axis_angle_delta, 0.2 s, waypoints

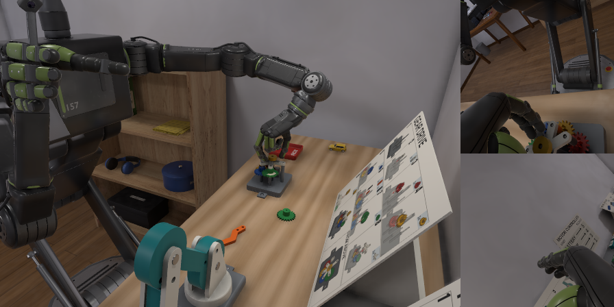R 538 -247 428, 95 32 -2, 32 -92 23, 96, tips 15 -12 123, 21 106 124, 4 106 125, -13 107 122, -28 104 102. L 510 282 98, 1 -1 -100, 72 69 0, 35, tips 15 -22 124, 23 -72 125, 6 -72 125, -10 -41 66, -21 -39 60. Base. Camera 878 -458 491, -52 74 -43, 82 57 -1

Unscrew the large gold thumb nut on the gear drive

right position: 0.0 0.0 0.0; rotation: 0.54 -0.83 0.17 0.1
left position: 0.0 0.0 -0.1; rotation: 0.86 0.06 0.50 0.3; gripper: 3.1; thumb: 0.0 -0.4 0.0; index: 0.0 0.4 0.0; middle: 0.0 0.4 0.0; little: 0.0 0.0 0.0
base: 0.0 0.0 0.0
